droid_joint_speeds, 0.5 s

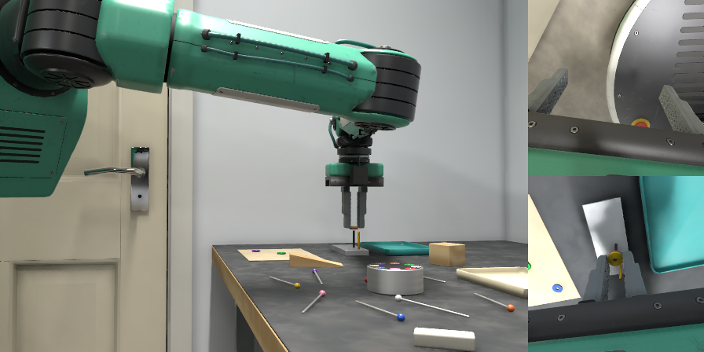R joints 81 37 -81 77 -98 91 -7, 697 -254 914, 0 1 -100, 73 -68 -1, 17. L joints -44 11 -9 94 0 -43 2, 83 263 405, 9 0 -100, -21 -98 -2, 110. Torso joints 609. Camera -268 -837 979, 76 65 3, 65 -76 0

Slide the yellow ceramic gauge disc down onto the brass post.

[-0.01, 0.00, 0.00, -0.01, -0.01, -0.01, -0.01, 0.90, 0.00, 0.00, 0.00, 0.00, 0.00, 0.00, 0.00, 0.00, 0.000]
